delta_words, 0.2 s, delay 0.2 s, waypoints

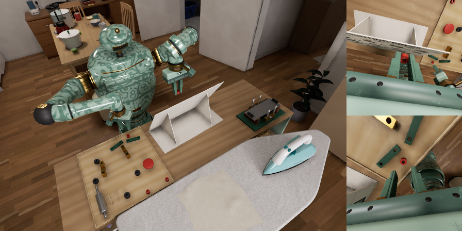R -321 807 701, 1 100 1, -99 1 17, 31. L -17 555 692, 0 100 0, -85 0 -52, 17. Base. Camera 889, -5 72 69, 100 6 0

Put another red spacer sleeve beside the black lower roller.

R down 1 tipaway 0 L left 1 tipaway 0 close 16 B500500500
